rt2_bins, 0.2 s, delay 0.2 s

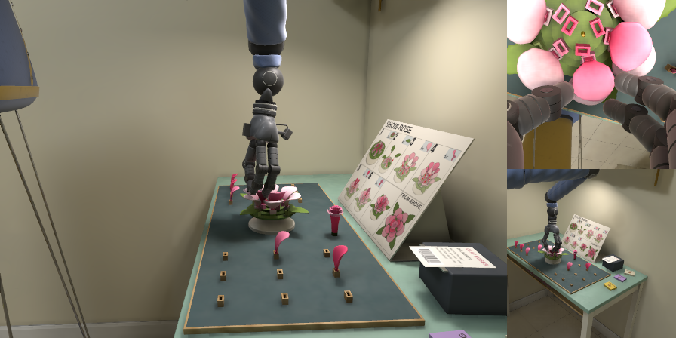R 684 -122 929, -18 -12 -98, 10 -99 10, 35, tips 0 -29 176, 15 32 178, -15 24 177. Base. Camera 435 -926 1174, 28 93 -23, 96 -29 -2

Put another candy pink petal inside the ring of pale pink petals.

0 128 128 128 128 128 128 222 128 128 128 128 128 128 128 128 128 128 128 128
